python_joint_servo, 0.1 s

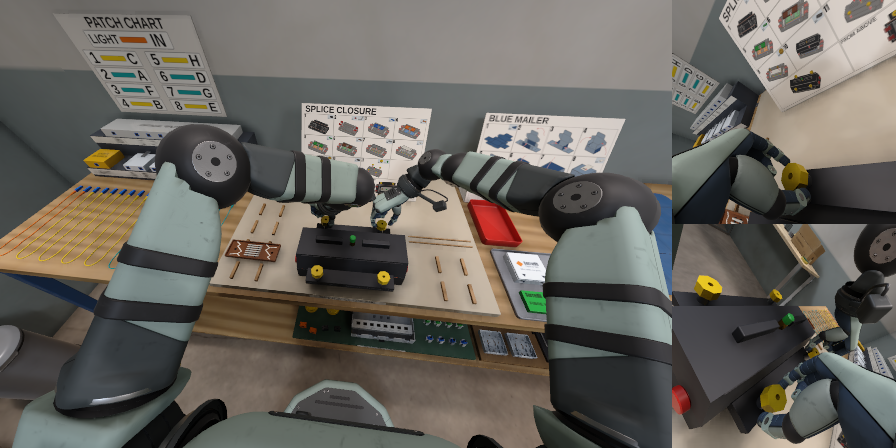R joints 117 14 30 66 -7 -62 -92, 563 -81 104, 0 0 -100, -23 97 0, 20, tips 13 17 104, 13 62 105, 5 37 62, -9 34 56. L joints 125 -4 47 86 69 -7 31, 563 82 103, 0 0 -100, -79 -62 0, 21, tips 13 -16 104, 12 -62 106, 5 -37 62, -8 -34 56. Torso joints 672. Base. Head 6 49. Camera 134 7 582, 65 7 -76, 10 -99 0
right.servo_j([2.048, 0.242, 0.530, 1.153, -0.125, -1.079, -1.604])
right.gripper.move(0.020)
right.move_thumb(0.013, 0.017, 0.104)
right.move_index(0.013, 0.062, 0.105)
right.move_middle(0.005, 0.037, 0.062)
right.move_ring(-0.009, 0.034, 0.056)
left.servo_j([2.185, -0.072, 0.827, 1.507, 1.206, -0.117, 0.544])
left.gripper.move(0.021)
left.move_thumb(0.013, -0.016, 0.104)
left.move_index(0.012, -0.062, 0.106)
left.move_middle(0.005, -0.037, 0.062)
left.move_ring(-0.008, -0.034, 0.056)
torso.move(0.672)
base.move(0.000, 0.000, 0.000)
head.move(0.103, 0.851)

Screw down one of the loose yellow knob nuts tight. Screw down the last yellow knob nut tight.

right.servo_j([2.039, 0.232, 0.526, 1.131, -0.139, -1.110, -1.627])
right.move_thumb(0.013, 0.016, 0.104)
right.move_index(0.013, 0.063, 0.105)
left.servo_j([2.179, -0.110, 0.809, 1.467, 1.228, -0.161, 0.594])
left.move_thumb(0.013, -0.017, 0.104)
left.move_index(0.012, -0.062, 0.105)
